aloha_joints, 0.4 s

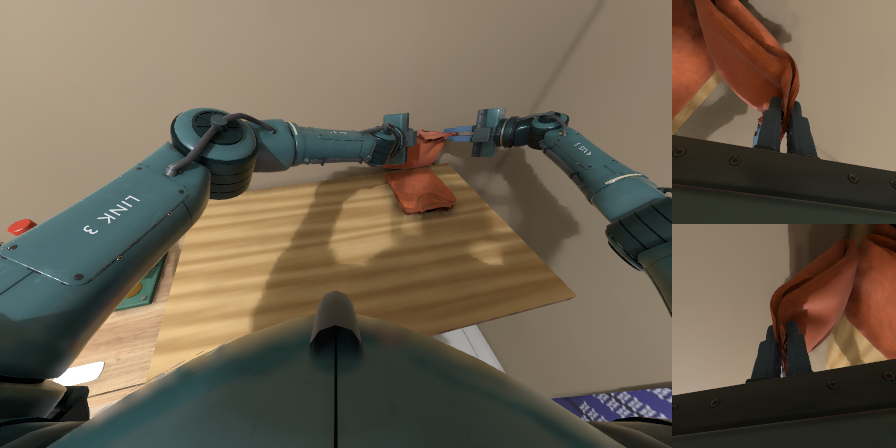R joints 70 42 -59 43 -49 52 -150, 715 -319 970, 65 67 -36, -40 -10 -91, 8. L joints 92 -13 -117 47 18 -21 -154, 690 -195 981, 79 -54 -28, 39 9 92, 8. Torso joints 353. Base. Head 0 49. Camera 107 0 1278, 66 0 -75, 0 -100 0
[1.602, -0.220, -2.042, 0.825, 0.322, -0.365, -2.689, 0.07, 1.213, 0.729, -1.031, 0.743, -0.864, 0.911, -2.619, 0.07, 0.353, 0.000, 0.000, 0.000, -0.001, 0.851]

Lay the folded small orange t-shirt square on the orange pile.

[1.612, -0.207, -2.046, 0.897, 0.365, -0.400, -2.682, 0.06, 1.190, 0.789, -1.060, 0.842, -0.886, 0.887, -2.540, 0.07, 0.353, 0.000, 0.000, 0.000, -0.001, 0.851]
